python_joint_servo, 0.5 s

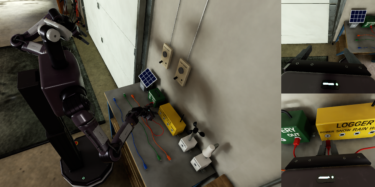R joints 19 40 -51 99 12 -47 -127, 600 -176 891, 82 0 -57, 0 -100 0, 15. L joints 87 142 -54 128 -74 30 -94, 272 504 1232, 63 -3 -77, -10 -99 -4, 110. Torso joints 794. Base. Camera 99 -764 1909, 34 60 -73, 90 -43 7
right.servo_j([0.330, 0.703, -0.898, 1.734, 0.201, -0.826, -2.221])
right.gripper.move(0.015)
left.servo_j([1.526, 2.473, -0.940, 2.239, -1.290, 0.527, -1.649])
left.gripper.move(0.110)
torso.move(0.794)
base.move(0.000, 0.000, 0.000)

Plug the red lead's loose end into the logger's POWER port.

right.servo_j([0.367, 0.666, -0.882, 1.671, 0.154, -0.811, -2.211])
right.gripper.move(0.000)
left.servo_j([1.524, 2.469, -0.941, 2.238, -1.289, 0.525, -1.647])
